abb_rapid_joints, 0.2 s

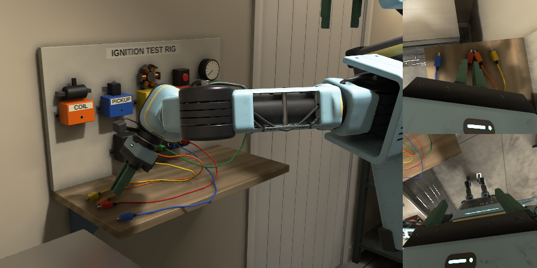R joints 150 6 -73 84 -49 111 -88, 298 20 1354, 0 0 -100, 0 -100 0, 110. L joints 119 78 -112 100 56 -86 105, 451 606 977, 10 56 -82, 98 -20 -1, 12. Torso joints 467. Camera -470 1021 1383, 78 -56 -26, -58 -81 0
T_ROB_R: MoveAbsJ [149.6,6.2,-72.6,83.9,-48.5,111.1,-87.7], vmax, fine, tool0;
T_ROB_R: g_MoveTo 110.0;
T_ROB_L: MoveAbsJ [119.3,77.8,-112.5,99.6,56.3,-86.0,104.9], vmax, fine, tool0;
T_ROB_L: g_MoveTo 12.5;
Set_torso [467.3];

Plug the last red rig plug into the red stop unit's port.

T_ROB_L: MoveAbsJ [116.7,77.1,-113.0,99.6,55.4,-84.0,107.3], vmax, fine, tool0;
